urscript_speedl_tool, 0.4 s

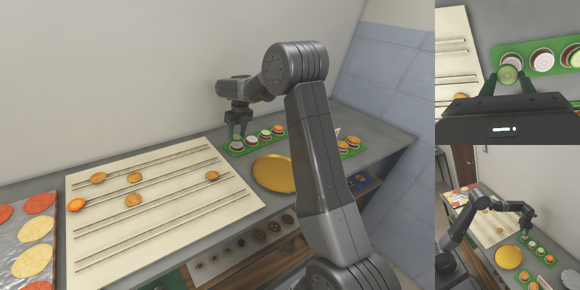R 101 524 771, 0 100 0, 87 0 49, 50. Base. Camera 601, 2 60 80, 100 -3 0

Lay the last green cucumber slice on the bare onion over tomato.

speedl(in_tool([0.016, 0.189, 0.031, 0.00, 0.00, 0.00]), a=5)
rq_move(144)
set_base([0.000, 0.000, 0.000])
